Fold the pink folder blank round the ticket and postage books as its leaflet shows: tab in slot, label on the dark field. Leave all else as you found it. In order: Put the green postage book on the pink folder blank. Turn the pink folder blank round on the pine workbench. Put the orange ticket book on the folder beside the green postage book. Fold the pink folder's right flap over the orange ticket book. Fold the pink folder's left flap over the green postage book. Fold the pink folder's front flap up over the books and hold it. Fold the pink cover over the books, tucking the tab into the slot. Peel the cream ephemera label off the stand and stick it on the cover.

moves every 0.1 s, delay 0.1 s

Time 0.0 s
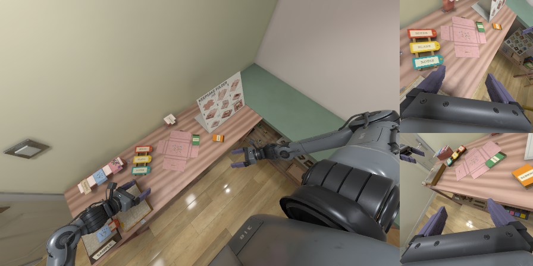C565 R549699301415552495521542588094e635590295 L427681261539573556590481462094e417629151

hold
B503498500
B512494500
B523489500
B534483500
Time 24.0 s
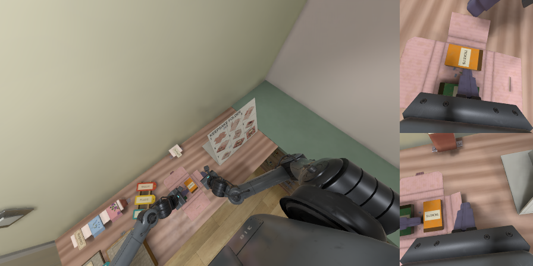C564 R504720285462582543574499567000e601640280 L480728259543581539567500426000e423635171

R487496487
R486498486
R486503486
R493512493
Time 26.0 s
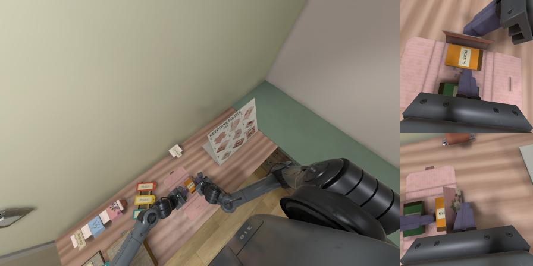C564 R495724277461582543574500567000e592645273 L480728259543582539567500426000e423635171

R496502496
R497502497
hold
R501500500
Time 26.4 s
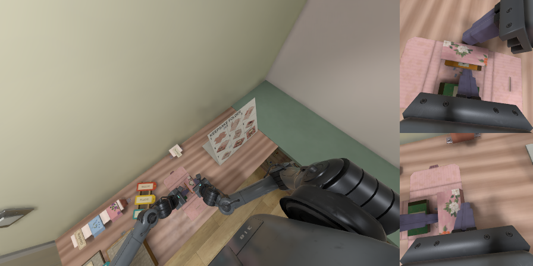C564 R493725275461582542574500568000e590646272 L480728259543581539567500426000e423635171

hold
hold
hold
R502495501
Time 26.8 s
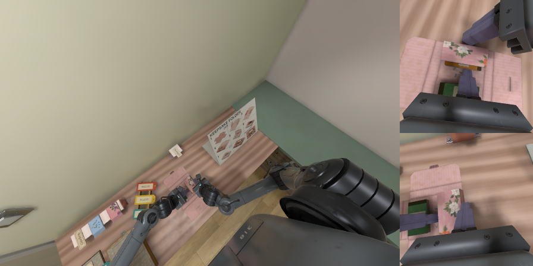C564 R493725275461582542574500568000e590646272 L480728259543581539567500426000e423635171

R502490501499500501536
R499492499495500504500
R497497497492500506500
R495501495492500506500
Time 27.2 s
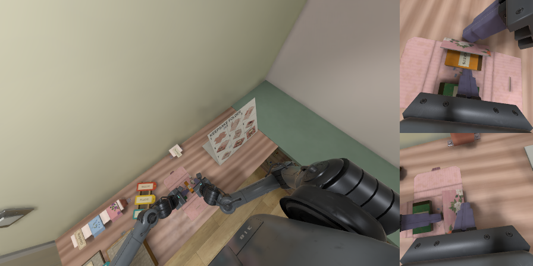C564 R493722275459582540574504567000e592645273 L480728259543581539567500426000e423635171

R494502493493500506500
R494502494494500505500
R496502496495500504500
R498504497494500505500
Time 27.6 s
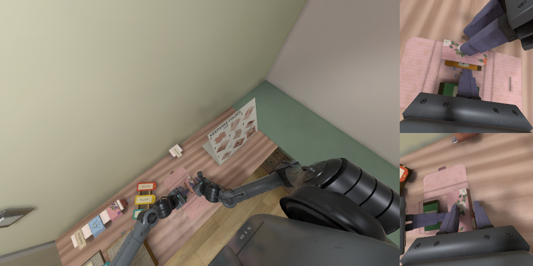C564 R490722272452582531573518566036e596644274 L480728259543581539567500426000e423635171

R500506498493499505500
R501507500494499504500
R501507501496500503493
R502508501498500502500
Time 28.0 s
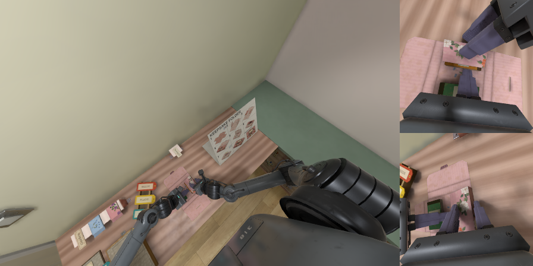C564 R489724272446581523571528565036e599642275 L480728259543581539567500426000e423635171

R502509501
R502508501
hold
R502508501
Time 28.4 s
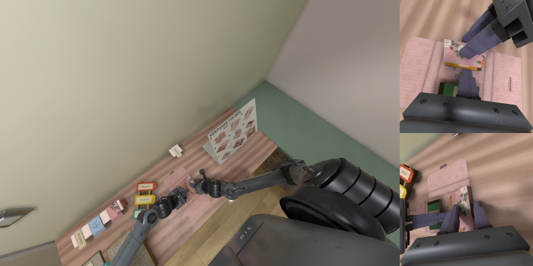C564 R489726272444580521570533564034e599642275 L480728259543581539567500426000e423635171

hold
hold
R502508501501500498506
hold
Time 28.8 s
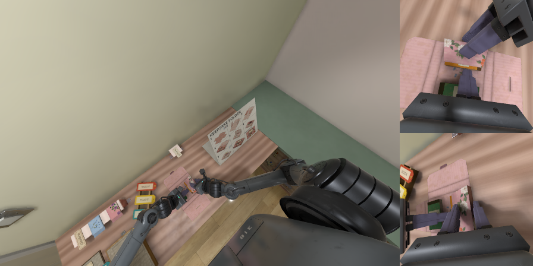C564 R489726272443580521570533564033e600642275 L480728259543581539567500426000e423635171

hold
L500500498
L500490498499498501500
L499482498500492501500
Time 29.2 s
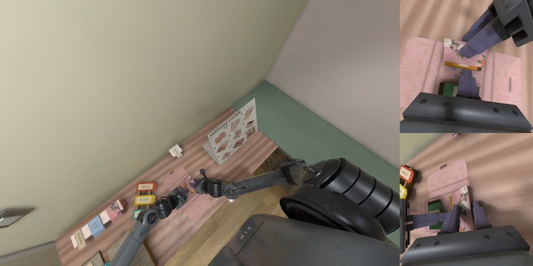C564 R489726272443580520569534564032e600642275 L480728259542582539567500426000e423635171

L496481499500486501500
L492484496500483501500
R501508500 L489487493500482501500
L486493490500482501500
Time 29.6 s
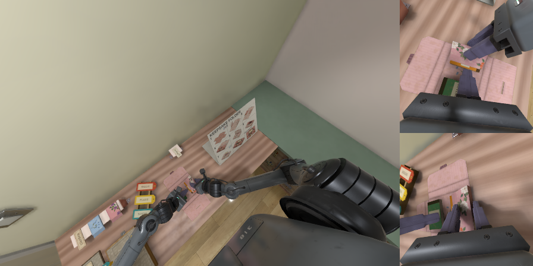C564 R489726272443580520569534564032e600642276 L479721259535582544577501437000e422633164

L484497489501483502500
L484500488501483502500
L484501488500482501500
L484500488500482501500
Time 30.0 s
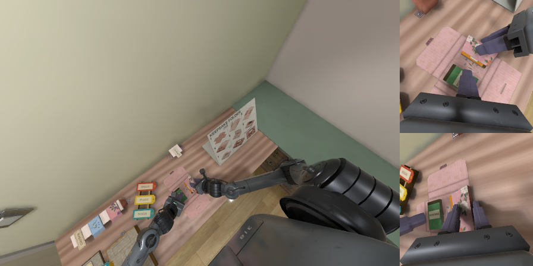C564 R489726272443580520570534564032e600642276 L472718254519583553593503463000e423632153

L484500488500482502500
L483501487500482502500
L483500487500483502500
L484500487500483502500e510502486
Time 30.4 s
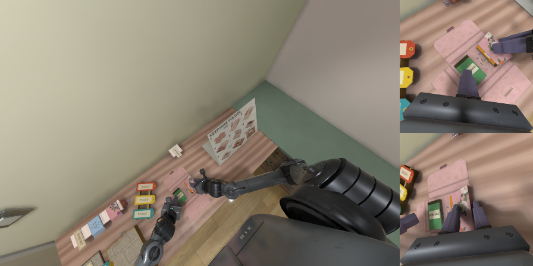C564 R489726272443580520570534564032e600642275 L465718248502583556599505489000e426632146

L484500487501482501500
L484501486501482501500
L483501486500482502500
L484500487500482502500
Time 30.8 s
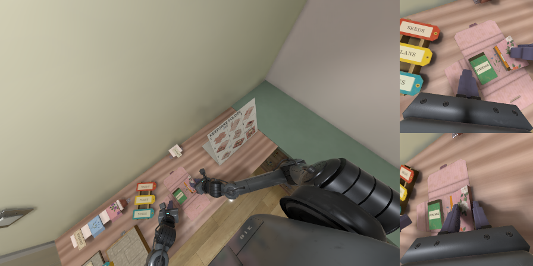C564 R489726272443580520570534564032e600642275 L458718242486583554598506516000e430632140

L484500486500482502500
L484502486500482502500
L485504487500483502500
L487508489500483502500
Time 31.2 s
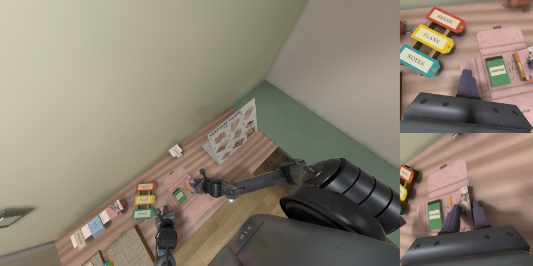C564 R489726272443580520570534564032e600642276 L451718236470582548590508543000e434635139

L490513490500483501500
L494516494500486501500
L497518497499489501500
L500516499
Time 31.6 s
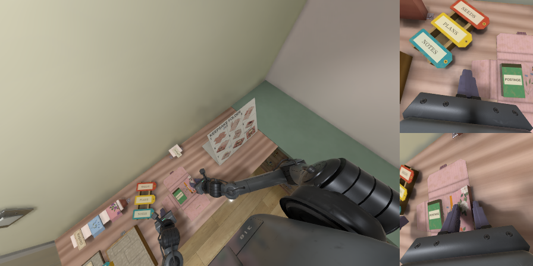C564 R489726272443579520570534564032e600642275 L447722233459582540578510561000e441639141

L500512500
L500506499
L500502500500500500500
hold
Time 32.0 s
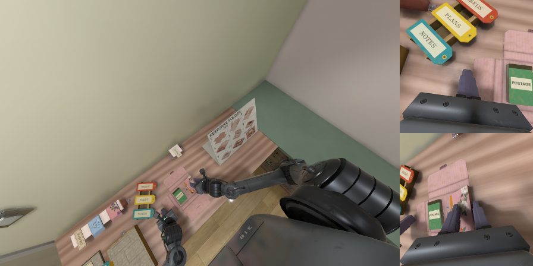C564 R489726272443580520570534564032e600642276 L446728232455582536574511567000e444641143

hold
L502501502
L503500504
L504500506
L503499504
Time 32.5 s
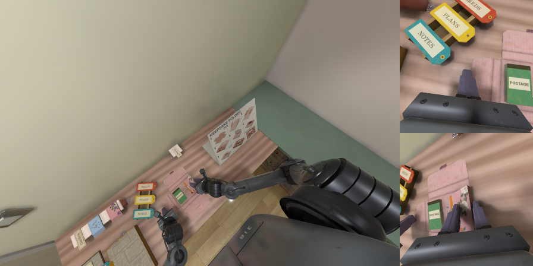C564 R489726272443579520570534563032e600642276 L447728234455582536574511567000e444642144

L502497503
L502495502
L500496500
L498499498
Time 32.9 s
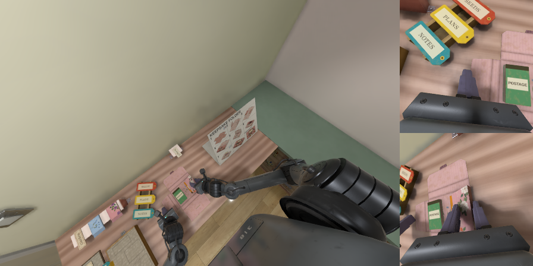C564 R489726272443580521570534563032e600642276 L447727234455582536573511567000e445642145

L498502498
L500504499
L502503501
L503500502
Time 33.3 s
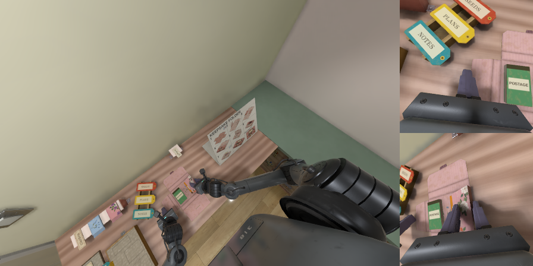C564 R489726272443580521570534563032e600642275 L447728234455582536574511567000e444642144

L503496502
L503493502
L504489503502500498500
L505486504504500497500
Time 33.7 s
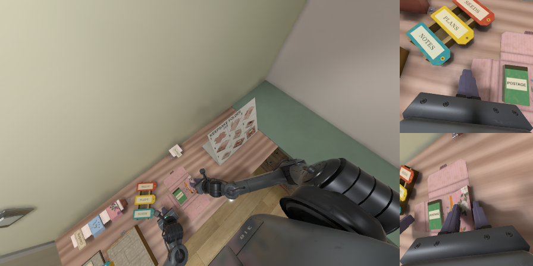C564 R489726272443580521570534563032e600642276 L447726234455582536573511567000e444642145

L507485506505501495500
L509486508506501494500
L511489509504500495500
L512491510
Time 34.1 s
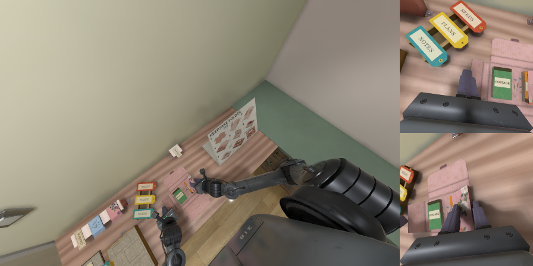C564 R489726272443580521570534563032e600642276 L450720236460582542574502567000e442640141

L514493512
L515496512
L516499513
L515503513
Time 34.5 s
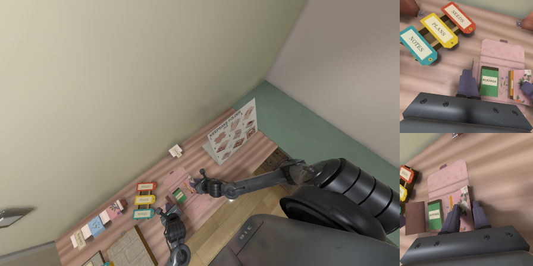C564 R489726272443580521570534563032e600642275 L455717241461582542574500567000e444642145

L508512506
L498520497
L493521493
L493518493
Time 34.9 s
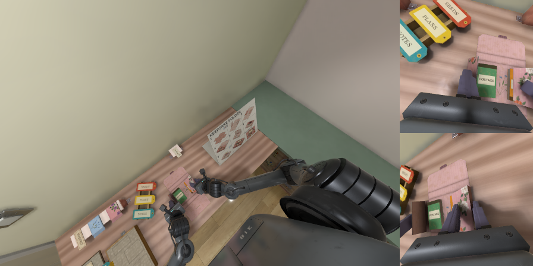C564 R489726272443580521570534563032e600642275 L457723243461582542574500567000e448645148

L496512496
L499507499
L503504501
L504501502
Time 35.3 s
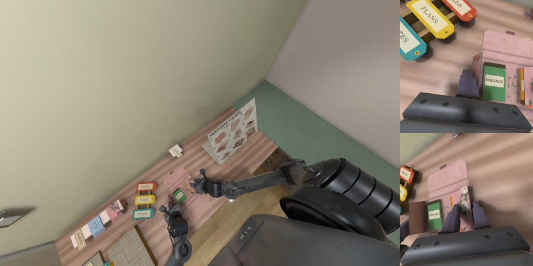C564 R489726272443579521570534563032e600642275 L456728242461582542574500567000e448644148

L503497502
L503495502
L504494502
L505493503
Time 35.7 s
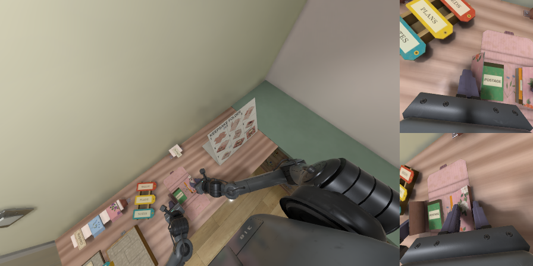C564 R489726272443580521570534563032e600642276 L457727243461582542574501568000e449645148

L506493504
L507495505
L508497506
L509499506
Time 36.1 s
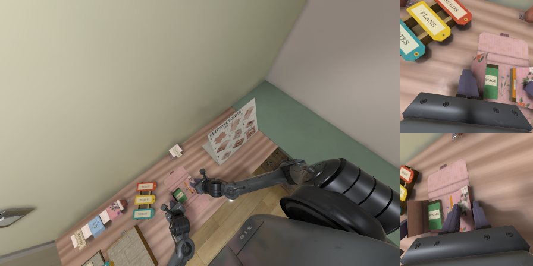C564 R489726272443580521570534563032e600642276 L458724244461582542574501568000e449645149

L507502505
L505502504
hold
hold
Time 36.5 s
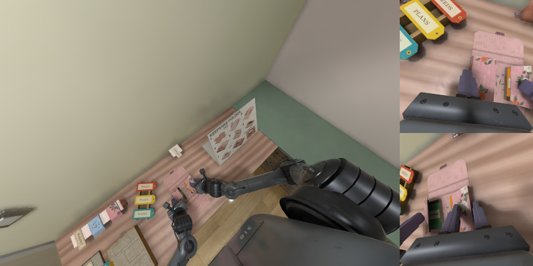C564 R489726272443579521570534563032e600642275 L461724246461582542574500567000e451646152

hold
hold
hold
L500501499
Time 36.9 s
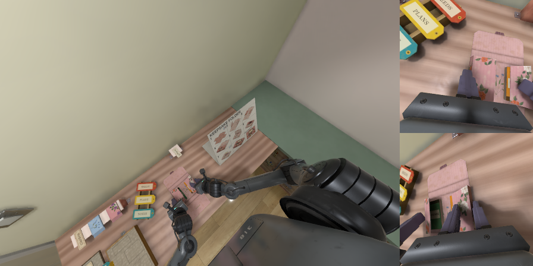C564 R489726272443579521570534563031e600642275 L461724246461582542574500567000e451646152

hold
hold
hold
L498496500495500496500
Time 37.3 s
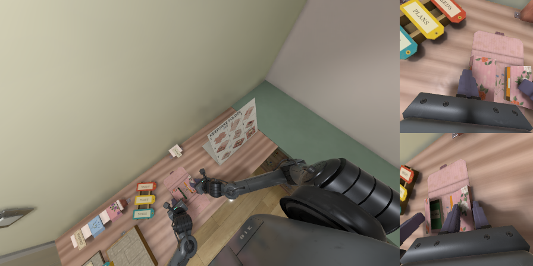C564 R489726272443579521570534563031e600642275 L461724246461582542574500567000e451646152

L496492503490499491540
L496493510489499489540
L499498514488500489540
L500502516488500489540
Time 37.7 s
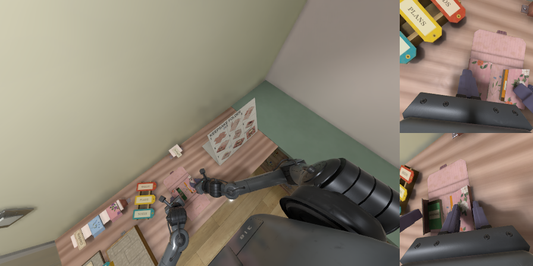C564 R489726272443579521570534563031e600642275 L460722249472591530573500568000e450646151

L501503517488500489540
L503503517488500490540
L505502517488500490540
L507502517488500489533
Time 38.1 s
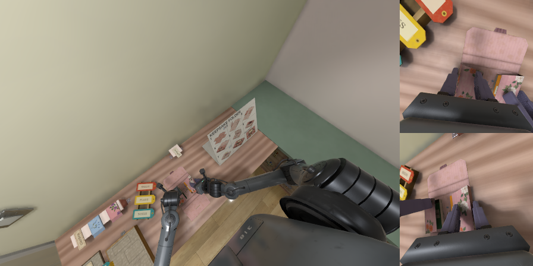C564 R489726272443579521570534563031e600642275 L460723257488598512573501568047e464650159

L510502517489500490500
L513501517494500494500
L514500517
L515500515
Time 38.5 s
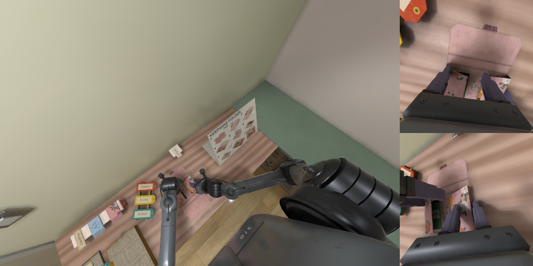C564 R489726272443579521570534563031e600642275 L465724264500600500573500568073e474652175

L514501513500500500500
L510502508
L504503502
L499505498
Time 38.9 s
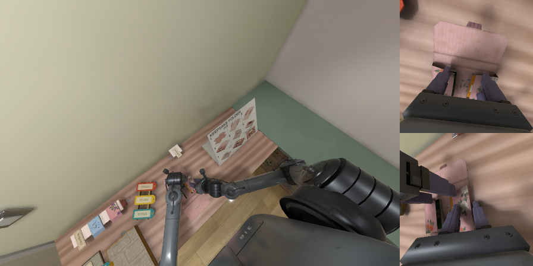C564 R489726272443579521570534563031e599642275 L470724270500600500573500568072e474651180

L497506497
L498507497
L499509498
hold
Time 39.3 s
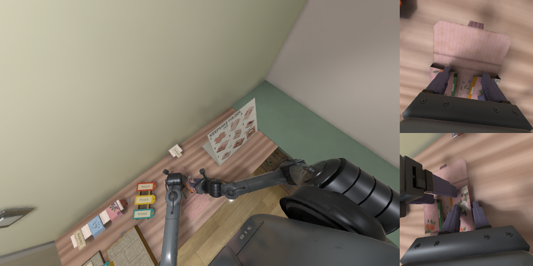C564 R489726272443579521570534563031e599642275 L469726269500600500573500568073e474651180

L499508498
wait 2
R504496499
R505486497502499497500
R506483493502494499500
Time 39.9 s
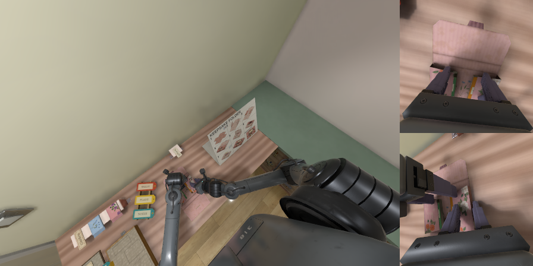C564 R490725272444580521570532564029e600642276 L470726269500600500573500568073e475651181

R507488489502489500471 L498508497
R508494486502485500500
R507498485502483501500 L498508496
R506500485503482501500
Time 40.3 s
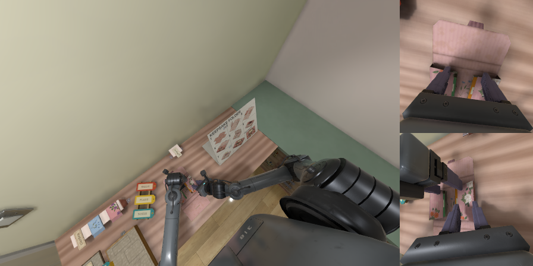C564 R493720268442580517562530572029e604638280 L469726269500600500573500568073e475651181

R507501484503481501500
R508500484502481501500
R508500485502481500500
R508500484503482500500
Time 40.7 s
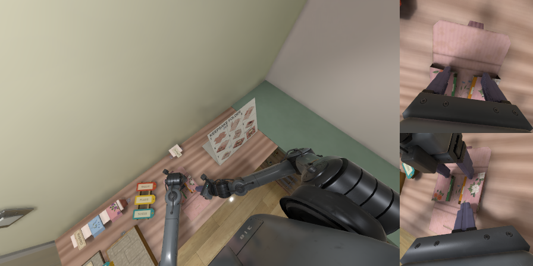C564 R496720261438579501536527589000e606634286 L469726269500600500573500568072e475651181

R508500484503482501500
R508501484502481501500
R508501484502481501500
R508501484502482501500
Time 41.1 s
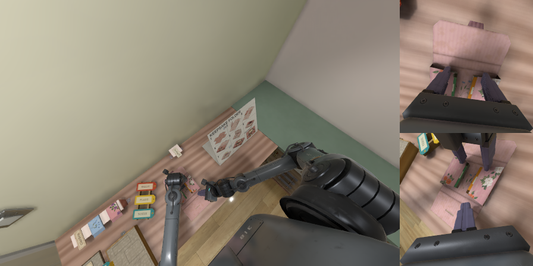C564 R500720254439578487509523597000e606631291 L469726269500600500573500568072e475651181

R509500484503482501500
R509500485503482500500
R509500485502482500500
R509501484502481501500
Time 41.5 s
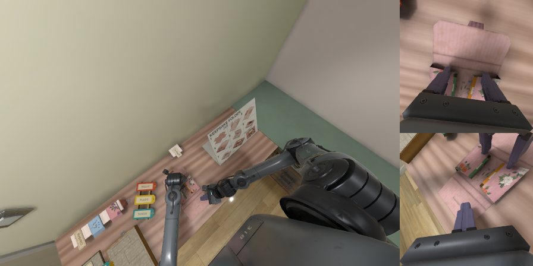C564 R504720248444579474482518597000e605630295 L469726269500600500573500568072e475651181

R509501485503481501500
R509501484503482500500
R509501485502482500500
R509503485502481501500
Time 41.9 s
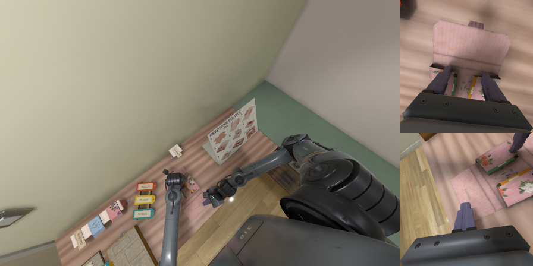C564 R508720242451579464458514590000e602629298 L469726269500600500573500568072e475651181

R508506487503482501500
R506512490502487500500
R504517495501493500500
R501516497500497500500
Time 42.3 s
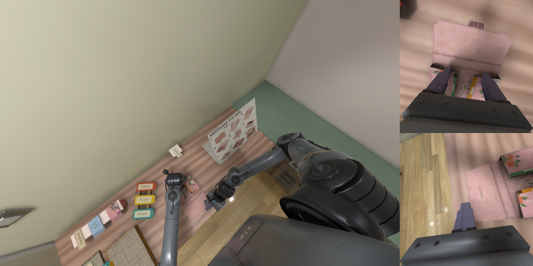C564 R512723236461580455434510575000e597631300 L469726269500600500573500568072e475651181

R500512499
R499507501
hold
R500502500
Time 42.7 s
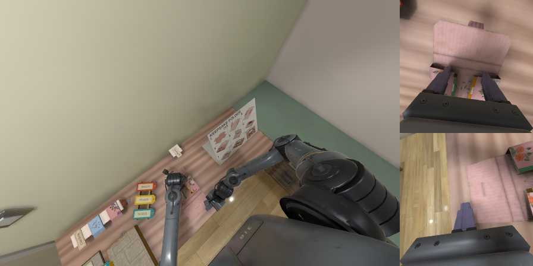C564 R512728235463580454432510573000e595632299 L469726269500600500573500568072e475651180

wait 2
R497501500
R495500500500502500500
R494500501
R496499501
R497497502
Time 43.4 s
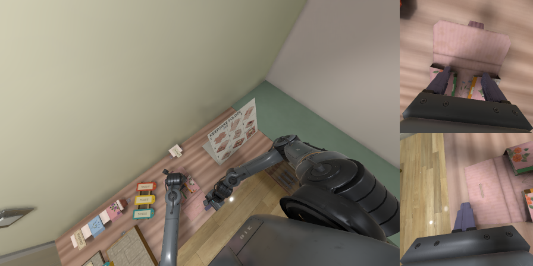C564 R511728236462580454433511574000e595633298 L469726269500600500573500568072e474651180

R497496501
R500497499
R502499497
R502502497
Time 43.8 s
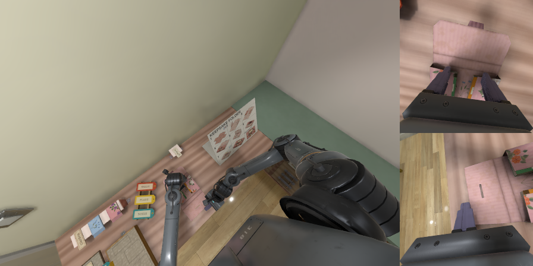C564 R510727236462580454433511574000e595632299 L469726269500600501573500568072e474651181

R501504499
R498503501
R497500502e500502498
R498495502
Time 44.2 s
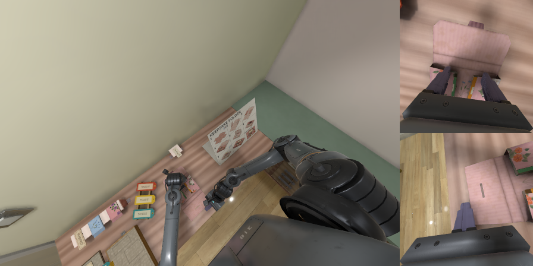C564 R510728236462580454433510574000e595633298 L469726269500600501573500568072e474651181

R498489502
R497483504502500501500
R495478506504500503500
R492478509505500505500
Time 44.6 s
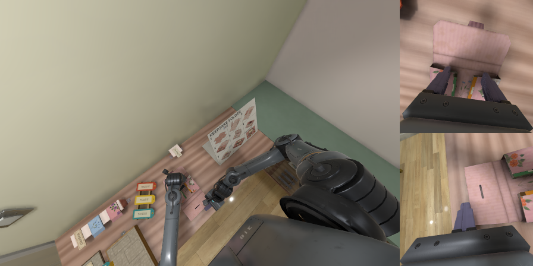C564 R510723236462581455433510574000e596631299 L469726269500600501573500568072e474651181

R490480512506500505500
R487482515504501504500
R484485517502501502500
R483489520
